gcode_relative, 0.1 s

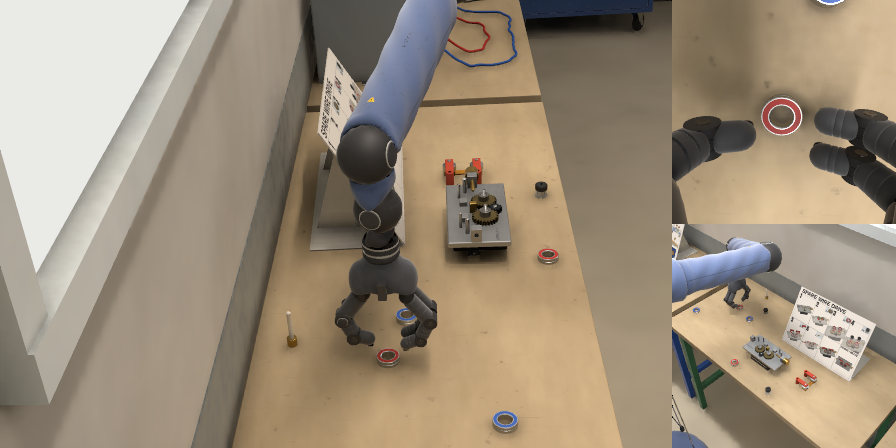R 786 47 41, 0 1 -100, -99 11 0, 42, tips 0 -33 159, 15 32 160, -15 32 160. Base. Camera 830 1416 1124, 2 -85 -52, -100 3 -8

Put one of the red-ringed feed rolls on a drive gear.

G91 G1 X0.5 Y-0.3 Z-6.5
